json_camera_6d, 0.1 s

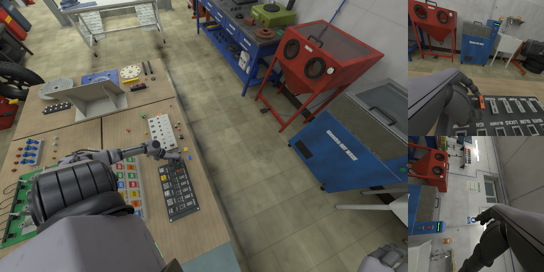R 507 361 364, 95 17 25, 19 -98 -4, 96, tips 15 -12 123, 26 105 124, 5 106 125, -16 106 122, -40 102 103. L -160 211 867, 28 91 29, -85 38 -36, 12, tips 12 -28 124, 22 -65 125, 5 -45 63, -12 -43 56, -28 -40 51. Base. Camera 1763, 0 -49 -87
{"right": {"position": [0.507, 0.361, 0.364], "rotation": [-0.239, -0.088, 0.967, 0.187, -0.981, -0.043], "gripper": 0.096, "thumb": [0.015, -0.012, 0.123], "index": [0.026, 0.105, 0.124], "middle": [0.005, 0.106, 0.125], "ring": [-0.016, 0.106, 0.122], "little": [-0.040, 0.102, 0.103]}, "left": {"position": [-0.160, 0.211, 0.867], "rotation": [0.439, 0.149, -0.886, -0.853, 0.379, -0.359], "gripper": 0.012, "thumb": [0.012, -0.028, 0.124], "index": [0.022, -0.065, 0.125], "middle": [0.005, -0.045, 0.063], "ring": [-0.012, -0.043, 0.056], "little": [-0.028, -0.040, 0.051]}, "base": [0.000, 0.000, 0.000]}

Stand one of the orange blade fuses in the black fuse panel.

{"right": {"position": [0.507, 0.362, 0.364], "rotation": [-0.239, -0.088, 0.967, 0.187, -0.981, -0.043], "gripper": 0.096, "thumb": [0.015, -0.012, 0.123], "index": [0.026, 0.105, 0.124], "middle": [0.005, 0.106, 0.125], "ring": [-0.016, 0.106, 0.122], "little": [-0.040, 0.102, 0.103]}, "left": {"position": [-0.161, 0.214, 0.870], "rotation": [0.440, 0.150, -0.885, -0.853, 0.379, -0.360], "gripper": 0.000, "thumb": [0.018, -0.056, 0.114], "index": [0.020, -0.038, 0.114], "middle": [0.005, -0.045, 0.064], "ring": [-0.012, -0.043, 0.056], "little": [-0.027, -0.040, 0.052]}, "base": [0.000, 0.000, 0.000]}
